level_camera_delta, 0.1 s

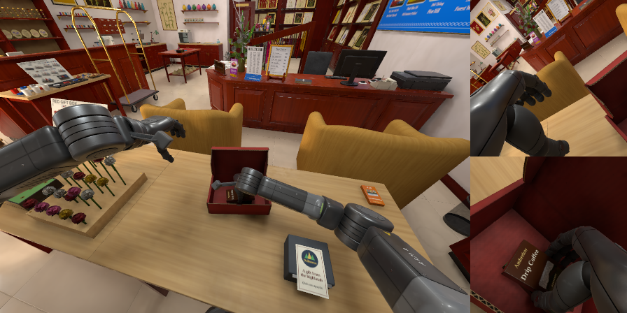R 16 559 419, 0 100 0, -12 0 99, 52, tips 15 13 125, 21 80 126, 4 80 125, -13 80 122, -28 76 109. L -176 273 377, 8 93 36, -19 37 -91, 71, tips 16 -4 125, 21 -89 125, 4 -89 125, -12 -90 122, -27 -92 108. Base. Head 2 38. Camera 1400, 0 64 77, 100 0 0

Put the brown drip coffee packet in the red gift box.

R500502499500500500486t501521497i500489499m500493499r500498500l500500500 L500500500500500500501t500500500i500500500m500500500r500500500l500500500 B500500500
